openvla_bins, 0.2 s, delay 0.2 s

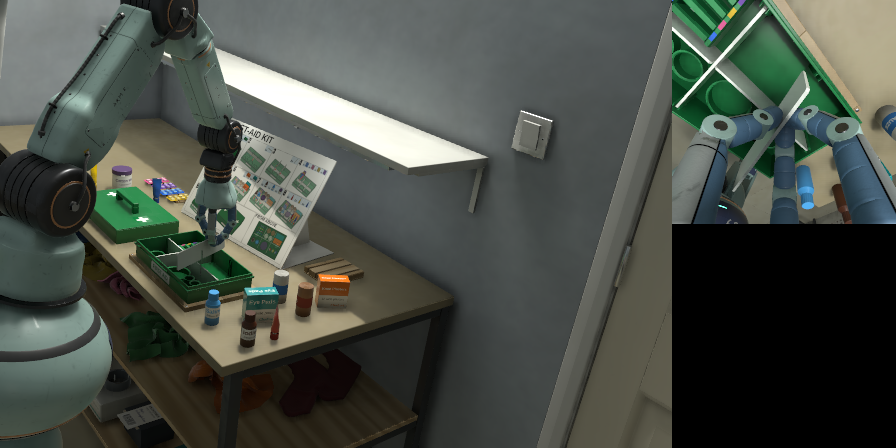R -279 36 1613, -12 91 40, 84 31 -45, 0, tips 0 -9 146, 6 4 145, -5 4 146. Base. Camera 779, 14 -92 -38

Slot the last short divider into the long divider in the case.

130 129 127 127 145 136 17 128 128 128 128 128 128 128 128 128 128 128 128
